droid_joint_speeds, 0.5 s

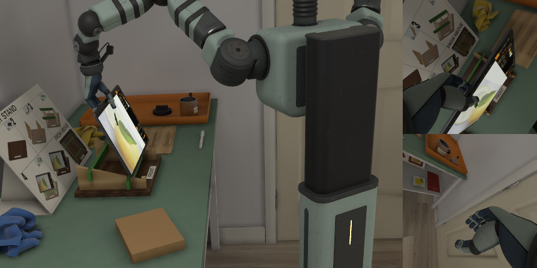R joints 153 30 -31 123 -21 5 -51, 434 -372 156, 0 0 -100, 98 18 0, 38, tips 12 14 104, 17 65 106, 3 64 105, -11 65 102. L joints 132 13 -75 95 -65 -39 33, 334 487 239, -35 -54 -76, -48 -60 64, 2, tips 13 -35 104, 18 -50 104, 5 -49 105, -11 -46 101. Torso joints 750. Base. Camera -1052 805 688, 85 -37 -37, -42 -91 -6

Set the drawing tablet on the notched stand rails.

[0.00, 0.00, 0.00, 0.00, 0.00, 0.00, 0.00, 0.52, 0.000, 0.000, 0.000, 0.000, 0.000, 0.000, 0.000, 0.000, 0.000, 0.000, 0.000, 0.000, -0.09, 0.35, 0.24, -0.43, 0.04, -0.16, 0.21, 1.00, 0.000, 0.000, 0.000, 0.000, 0.000, 0.000, 0.000, 0.000, 0.000, 0.000, 0.000, 0.000, 0.000, 0.000, 0.000, 0.000]
